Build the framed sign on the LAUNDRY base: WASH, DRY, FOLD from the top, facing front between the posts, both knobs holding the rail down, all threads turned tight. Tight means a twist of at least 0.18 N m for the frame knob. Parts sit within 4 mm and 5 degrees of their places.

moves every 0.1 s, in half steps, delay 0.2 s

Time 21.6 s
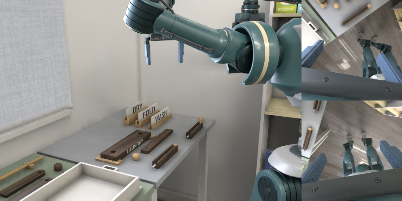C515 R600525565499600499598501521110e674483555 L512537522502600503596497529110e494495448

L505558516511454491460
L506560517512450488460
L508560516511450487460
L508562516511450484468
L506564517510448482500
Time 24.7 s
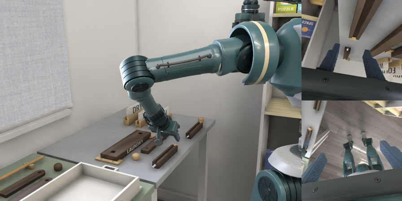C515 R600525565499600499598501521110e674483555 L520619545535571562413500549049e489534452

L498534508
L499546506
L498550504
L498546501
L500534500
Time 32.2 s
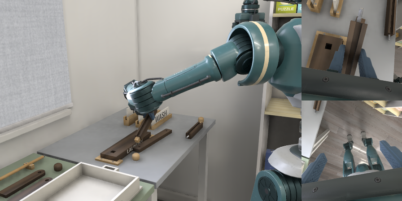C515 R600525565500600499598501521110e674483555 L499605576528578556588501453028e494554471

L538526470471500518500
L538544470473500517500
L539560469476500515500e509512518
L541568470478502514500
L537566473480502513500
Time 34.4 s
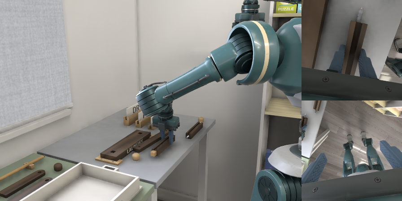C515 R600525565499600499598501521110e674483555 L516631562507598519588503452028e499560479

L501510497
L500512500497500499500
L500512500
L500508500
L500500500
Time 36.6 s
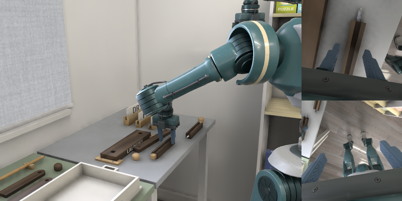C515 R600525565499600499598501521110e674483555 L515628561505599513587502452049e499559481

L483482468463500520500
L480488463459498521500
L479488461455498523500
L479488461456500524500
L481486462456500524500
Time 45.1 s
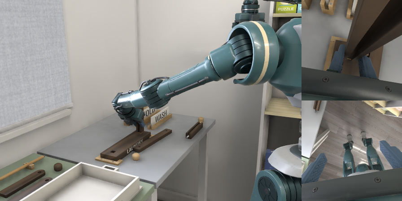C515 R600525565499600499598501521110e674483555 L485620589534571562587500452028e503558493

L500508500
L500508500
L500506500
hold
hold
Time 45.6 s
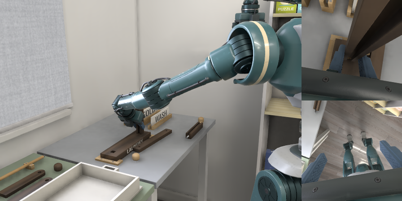C515 R600525565499600500598501521110e674483555 L485622589534571562587500452028e504559494

L500500500500500500500
hold
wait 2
L500502500500500500518
hold
hold
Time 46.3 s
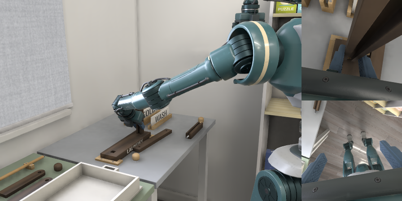C515 R600525565499600499598501521110e674483555 L485622589534570562588500452028e504559494

hold
L500498500
L498496497
L496492493
L493480485498500501500
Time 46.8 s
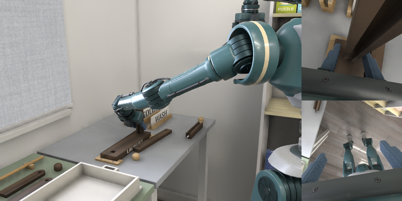C515 R600525565499600499598501521110e674483555 L485622589534571562588500452046e504559494

L489466478
L488458472499498498500
L492454472499494494500
L505460474495488489500
L518466475491480482500
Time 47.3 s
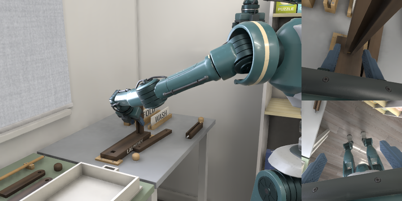C515 R600525565499600499598501521110e674483555 L483613583534571562588498453046e498555485

L534478479487474475500
L546490483484468470503
L555498487482462467500
L558500488482460467500
L559500489481460465500
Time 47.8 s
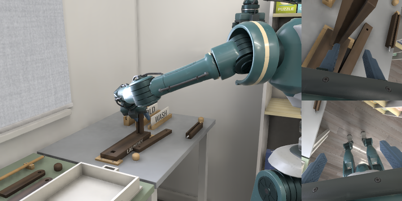C515 R600525565499600499598501521110e674483555 L492608578534571562594473479049e494551474

L558502491481460465500e492480486
L555500497482460467500
L550502505483462468500
L548504513482462467500
L550506521481462465500
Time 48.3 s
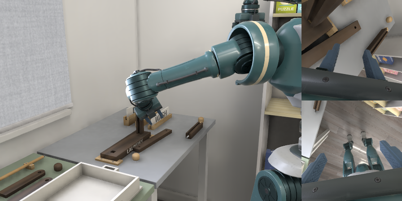C515 R600525565499600499598501521110e674483555 L507608577534571562582446518049e492547471

L548508529481460465500
L547510535481460465500
L545510536481460465500
L546508537481460465500
L546508537481458465500
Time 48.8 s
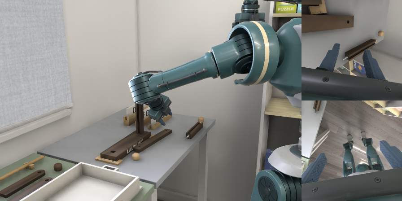C515 R600525565500600499598501521110e674483555 L520610584535571562549430553049e494551478

L547508535482458467500
L544510534482460467500
L544508534483462468500
L544508534482462467500
L545508536482462467500e522512540
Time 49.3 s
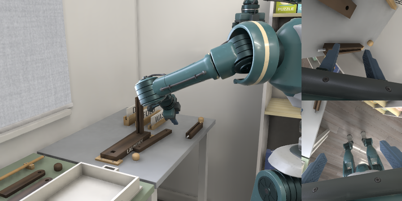C515 R600525565500600500598501521110e674483555 L532613594534571562504433574049e499555488

L545510536481460465500
L546508537481458465500
L547510535479460466500
L547510535482460467500
L545510536482460467500
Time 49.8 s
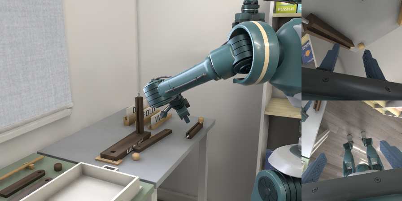C515 R600525565500600500598501521110e674483555 L544615603535571562458453578049e506560498

L545508536481458465500
L544506534482460467500
L541508533484464470500
L537508529486468473500
L531506523488472477500
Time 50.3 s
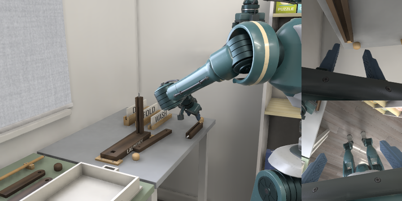C515 R600525565500600500598501521110e674483555 L556617613534571562423484561049e516565507

L522504517490480483500e519500519
L515502512494488490500
L507500507497494495500
hold
hold
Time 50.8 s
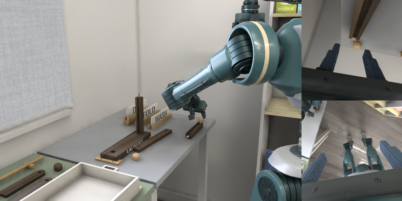C515 R600525565500600499598501521110e674483555 L561618617534571562413500549049e521566512

L498508501
L496520505500498500500
L495534508
L495544508500498500500
L498548504
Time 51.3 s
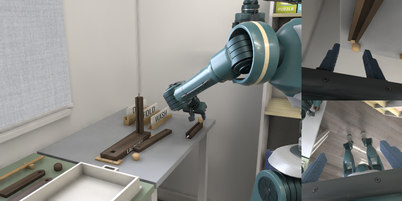C515 R600525565499600499598501521110e674483555 L560622618534571562412500548049e524567512

L500546500
L500534500
L500522500
L498510501
hold
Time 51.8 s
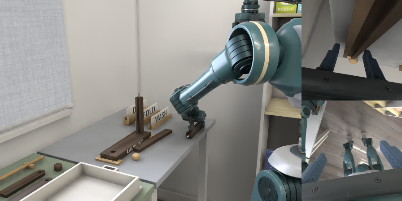C515 R600525565499600499598501521110e674483555 L560632618533571562412500547049e529570513

hold
L500500500500500500460
L500500500501500502460
L500500500500500500460
L500500500500500500460
hold
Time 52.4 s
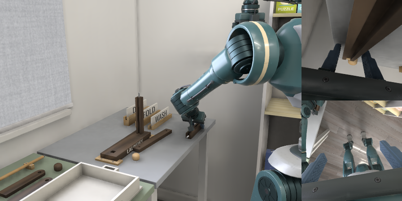C515 R600525565499600499598501521110e674483555 L560633618533571562412500547035e529571513

hold
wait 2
L500492500
L500484500
L497472499
L495462496498500501500
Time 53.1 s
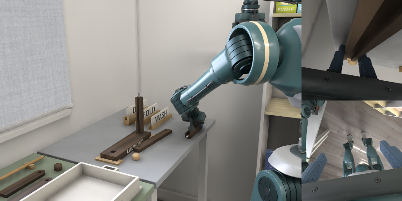C515 R600525565499600499598501521110e674483555 L560632618533571562412500547028e528570513

L481454484493500504500e461474491
L468456468485500507500e452466487
L450464449478500511500e446466481
L435474436472500515500e446466477
L418482419465500519500e446462472
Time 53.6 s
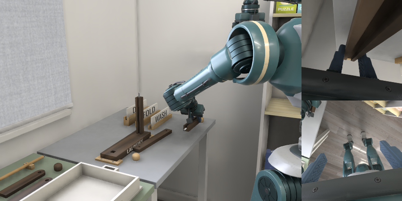C515 R600525565499600499598501521110e674483555 L555622614530576557412500547028e518564510

L406486408459500521500e448456473
L399490400457500522500
L397488397455502523500
L397488397454502524500
L397486397455500523500
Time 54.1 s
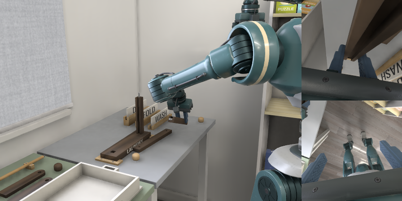C515 R600525565499600499598501521110e674483555 L532618591514595529412499547028e505554502

L397484397455500523500
L397482397455500523500e476466480
L398482398456500524500
L398482398456502524500
L400480402455502523500
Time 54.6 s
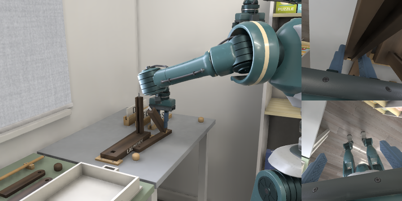C515 R600525565499600499598501521110e674483555 L505614564494599490412499548028e498545495

L402482410457500522500
L404488423459500521500
L406494438460500522500
L416500458463500520500e516502534
L430506477470502516500
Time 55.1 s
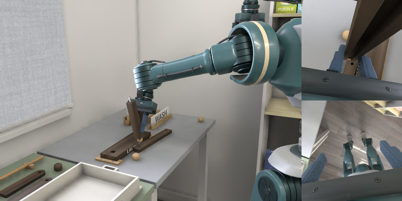C515 R600525565499600499598501521110e674483555 L479610541475585454412500548028e497543494

L450508498480502513500
L469510507488502507500
L485506507495502503500
hold
L501500502500500500500
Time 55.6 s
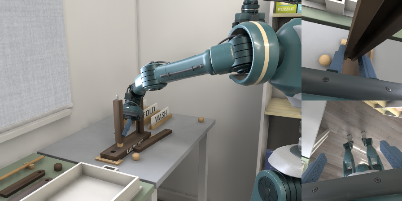C515 R600525565499600499598501521110e674483555 L465612537466571438412500548028e502546503

hold
hold
L496502500
L488504500
L479508501498498501500
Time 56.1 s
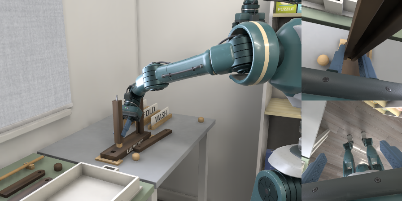C515 R600525565499600499598501521110e674483555 L465612537466571438412500548028e503546504

L473510502
L473514502
L478514502
L487512501499498503500
hold
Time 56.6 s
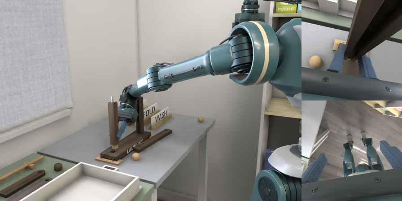C515 R600525565500600499598501521110e674483555 L459615538467570437412500547028e508548509

L500502500500500500500
hold
hold
hold
L500500500
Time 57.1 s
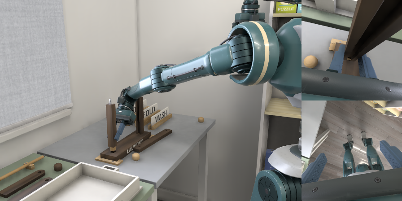C515 R600525565499600499598501521110e674483555 L458616538467570437412500547028e509549511

L500502500
L500506500
L500508500
L500510500
L501510502
L500510500
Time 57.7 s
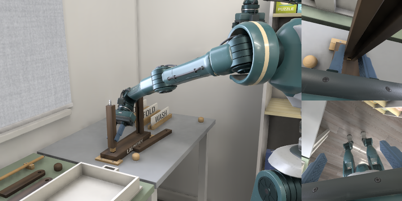C515 R600525565499600499598501521110e674483555 L458618538467570437412500547028e511550512

L500508500
L500508500
L500510500
L500510500
L501510502
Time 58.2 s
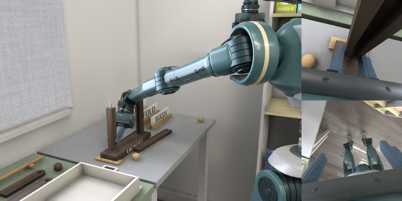C515 R600525565499600499598501521110e674483555 L458620538467570437412500547028e514552514

L500508500e535510526
L502508499e521508515
L502506499e501502497
L501504497
hold
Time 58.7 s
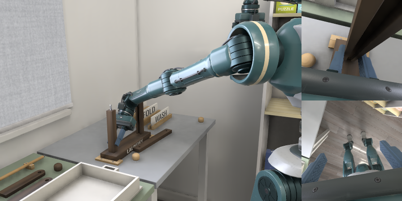C515 R600525565499600499598501521110e674483555 L458622538467570437412500547028e519554518

hold
L500500500
hold
hold
hold
L500500500500500500518
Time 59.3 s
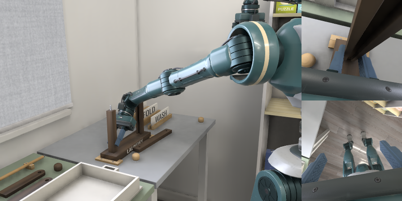C515 R600525565499600499598501521110e674483555 L458622538467570437412500547028e518554517

hold
hold
hold
hold
L501498502
L500492504
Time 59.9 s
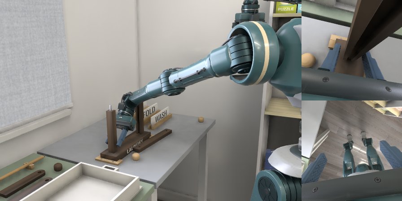C515 R600525565499600499598501521110e674483555 L458622538467570437412500547046e518554517

L504480510
L506464513
L509450515502500499500
L512440519503500498500
L517432520510500494500
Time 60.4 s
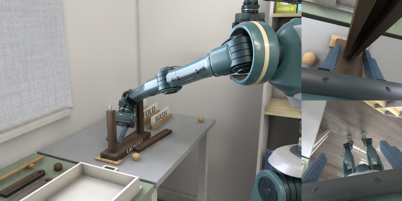C515 R600525565499600499598501521110e674483555 L459617540466570437412500547046e511549513

L520426521519498488500
L520424518528498485500
L523426519535498481500
L528424518540500478500e453452428
L529420520544500476500e461456428
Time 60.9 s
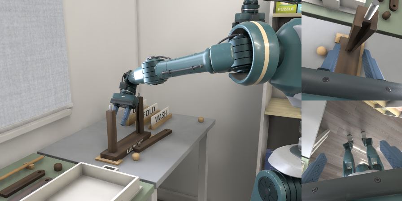C515 R600525565499600499598501521110e674483555 L464598545473582450412499547046e498538500

L529422517544500476500
L528426518542500477500
L522436517537500480500
L518446515531500481500
L513462511522500486500
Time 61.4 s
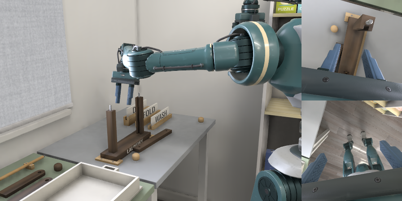C515 R600525565499600499598501521110e674483555 L471577550491599486412499547046e490530483

L509476506512500493500
L505488504505500497500
L501496502
hold
hold
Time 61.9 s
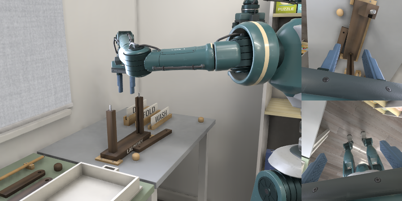C515 R600525565499600499598501521110e674483555 L474569552500600500412500547046e489528479

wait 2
B502501506
B506502519
B511504535
B515505549
B519507560
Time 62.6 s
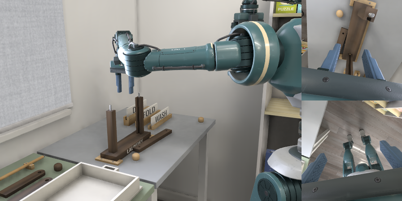C515 R596525565499600500597501525110e668483560 L470569547499600500410500544046e487528474

B521508568
B522509573
B522509574
B522509570
B520508563
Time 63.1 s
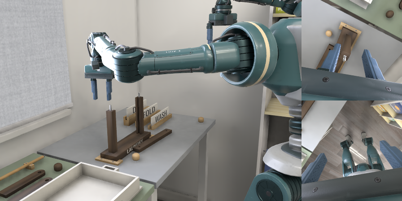C515 R566525565500600499588501547110e636483577 L448570518500600500402500522046e482528450

B516506553
B512504541
B507502525
B503501511
B502498508
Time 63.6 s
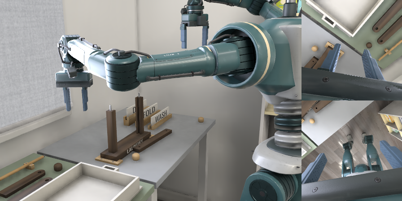C515 R542525559500600499577500563110e611483584 L435570490500600500400500502046e482528432

B505494516
B510490529
B514486542
B518483552
B520480561
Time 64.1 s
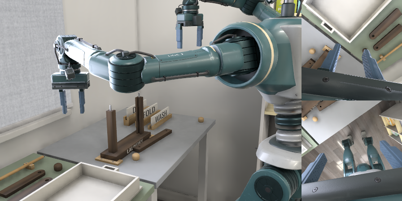C515 R537525559500600499573501568110e603483589 L435569482500600500400500495046e487528427

B523479568
B525477574
B527476577
B527475580
B527475580
